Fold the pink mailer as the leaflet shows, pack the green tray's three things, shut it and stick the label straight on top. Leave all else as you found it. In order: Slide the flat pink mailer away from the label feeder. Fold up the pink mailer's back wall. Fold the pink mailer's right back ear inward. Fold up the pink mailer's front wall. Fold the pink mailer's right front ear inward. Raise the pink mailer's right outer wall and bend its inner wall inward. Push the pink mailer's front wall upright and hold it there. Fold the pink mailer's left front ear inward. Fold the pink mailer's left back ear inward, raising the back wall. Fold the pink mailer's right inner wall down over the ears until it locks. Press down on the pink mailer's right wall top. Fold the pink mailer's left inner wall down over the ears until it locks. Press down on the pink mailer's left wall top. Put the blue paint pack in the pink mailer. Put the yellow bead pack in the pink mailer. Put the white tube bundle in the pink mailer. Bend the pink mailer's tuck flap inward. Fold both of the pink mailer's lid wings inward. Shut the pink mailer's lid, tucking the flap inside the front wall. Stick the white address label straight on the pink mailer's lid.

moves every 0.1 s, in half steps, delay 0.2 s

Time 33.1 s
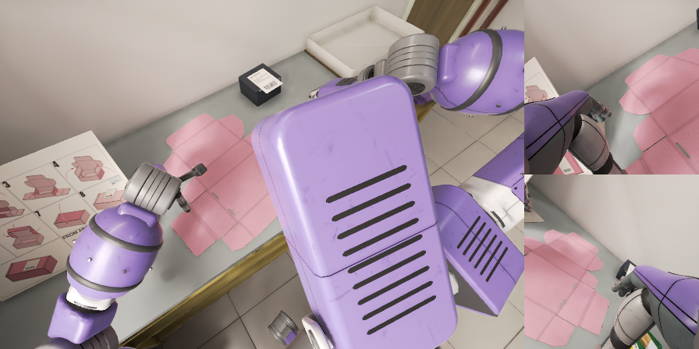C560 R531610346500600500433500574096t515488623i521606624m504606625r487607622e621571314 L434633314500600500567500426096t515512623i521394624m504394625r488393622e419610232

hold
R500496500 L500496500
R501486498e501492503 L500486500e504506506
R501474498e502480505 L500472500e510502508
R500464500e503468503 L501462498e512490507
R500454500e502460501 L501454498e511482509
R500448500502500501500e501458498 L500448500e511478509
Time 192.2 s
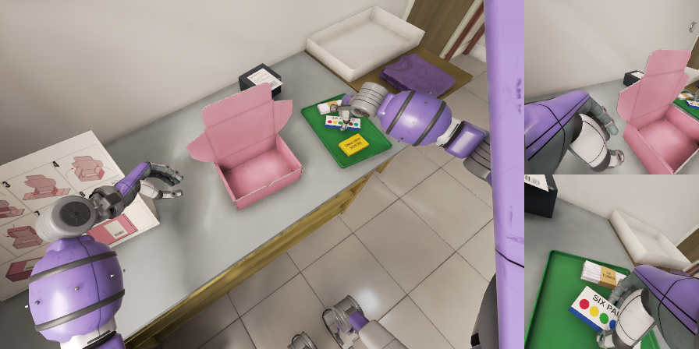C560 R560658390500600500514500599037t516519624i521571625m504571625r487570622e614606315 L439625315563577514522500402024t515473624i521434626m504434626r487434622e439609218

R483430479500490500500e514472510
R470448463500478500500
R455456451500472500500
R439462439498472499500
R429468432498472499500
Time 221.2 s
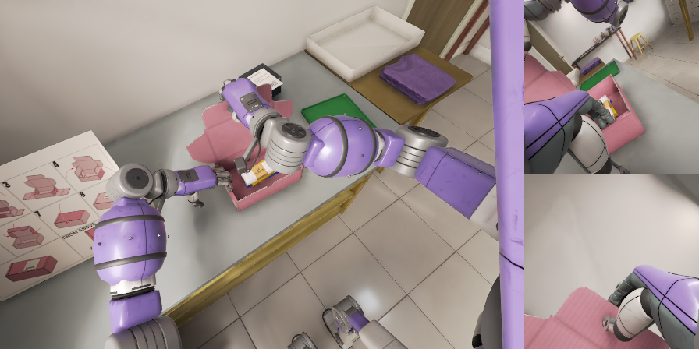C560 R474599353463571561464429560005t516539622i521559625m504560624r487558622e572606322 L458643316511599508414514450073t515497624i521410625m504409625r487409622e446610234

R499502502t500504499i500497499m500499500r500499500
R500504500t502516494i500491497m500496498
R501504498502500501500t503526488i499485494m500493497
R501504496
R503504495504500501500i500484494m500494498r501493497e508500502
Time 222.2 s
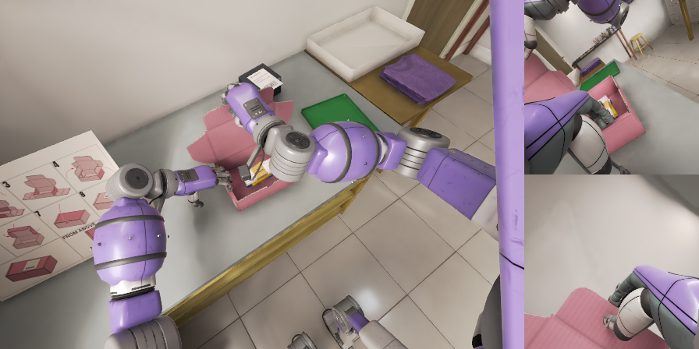C560 R475599350461567564466425557000t516542621i521557624m504557623r487556622e574608321 L458643316511599508414514450072t515497624i521410626m504409625r487409622e446610234

R507520489527500515500
R507522489528500518500e519528484
R504526493530500518500e517526484
R503528495530500518500e513526481
R503528495528500518500e509524482
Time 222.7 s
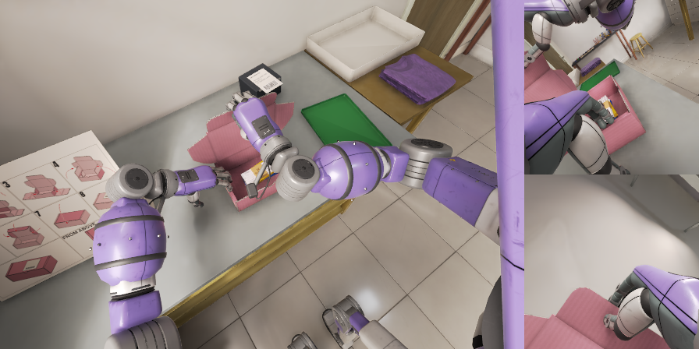C560 R477600347454548575475412541000t515543621i520557624m503557624r487556622e578613318 L458643316511599508414514450073t515497624i521410626m504409625r487409622e446610234

R503528495528502518500e503522482
R503528497528502518500t502520491i499482493m501492496r501493497e498520483
R501528498528500518500e493516486
R502530501528500518500e489514487
R502532501528500518500e483512487
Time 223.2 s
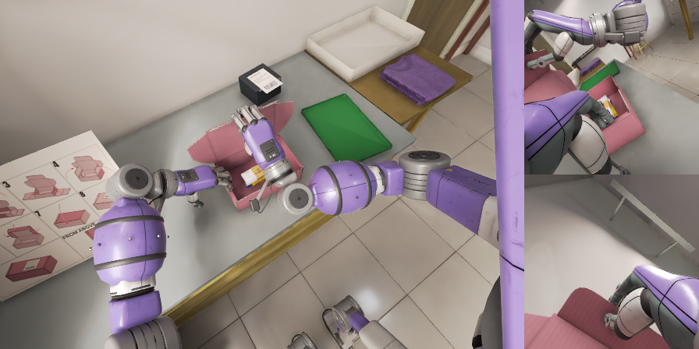C560 R478603344449518584491402515000t515543621i519556624m504557624r487557622e580619314 L458643316511599508414514450073t515497624i521410626m504409625r487409622e446610234

R502534501525500517500
R499538502519500513500
R499536504511500507500t501510496i502491497m500496499r501497499
R499528504t500501500i500501500m500501500r500501500
R499522502496500499500t500500499
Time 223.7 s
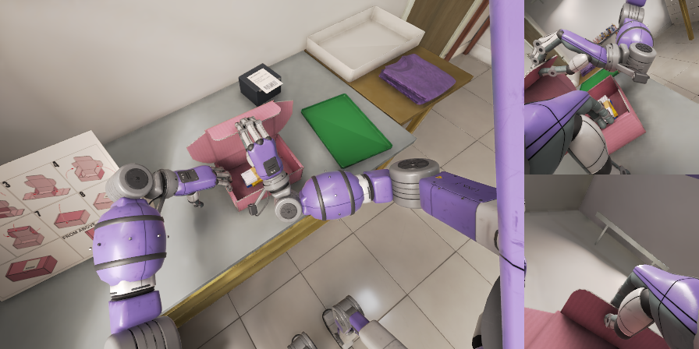C560 R479609343448489585505401491000t515543622i517555624m504556623r487556621e576622311 L458643316511599508414514450073t515497624i521410626m504409625r487409622e446610234

R499520502t500500499i499501500m500501500r500501500
R499520504495500497500
R499522504493500496500t500499500i500499499m500500499r500500499
R498524506491500496500t500492501i500505499m500506499r500508500 Lm500501502
R498528506491500496500t500489502i502508500m500508500r500509500
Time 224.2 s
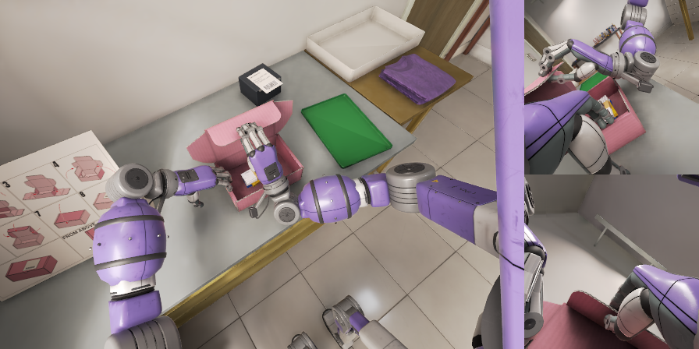C560 R479613343448489585505401491002t515542621i517559625m504559624r487559622e575623309 L458643316511599508414514450073t515497624i521410626m504409625r487409622e446610234

R498528508486502492500t500490502m501507501r501507499
R496530509477502486500t500491502i502506500m501507501r501507499
R495530511473500483500t500492501i504505499m501506500r501507499
R495526511477498486500i504503499m500504500
R494520509482500489500i504500500r500499500
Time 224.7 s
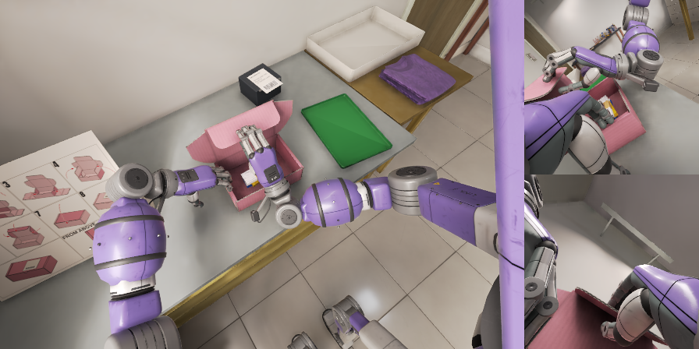C560 R479620344448503586499400502025t515530623i518571625m504571625r488569621e577625308 L458643316511599508414514450073t515497624i521410626m504409625r487409622e446610234

R496514507t500498500i502497500m500496499r499497501
Ri501496500m500493499r499497501
Ri500496500m500492499r499497500
Ri500496500m500492499r500497500 Lm499501502
R501500496t501502500i498501500m500499499r500499500
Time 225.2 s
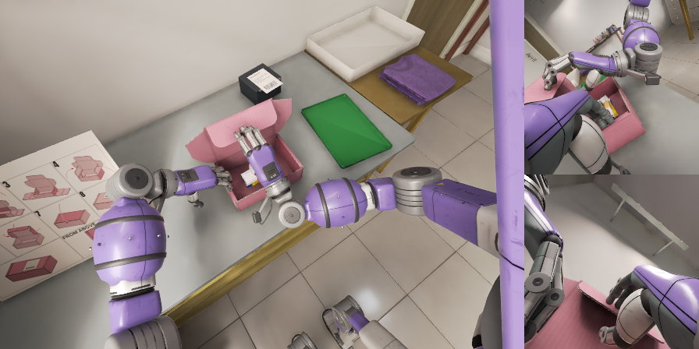C560 R478623345449516584492401514036t514524624i523574625m504577625r487573622e579625308 L458643316511599508415514450073t515497624i521410626m504409625r487409622e446610234

R513476474t501503500m500501499r500501500e517496506
R524454457495500497500m500502500e529494508
R523440458482500489500t500499500i499499500m500500501r500499500e529492508
R519438468473500485500t500504499i499496500m500497500e520490509
R516442471473500483500t500505499i500495500e508490510
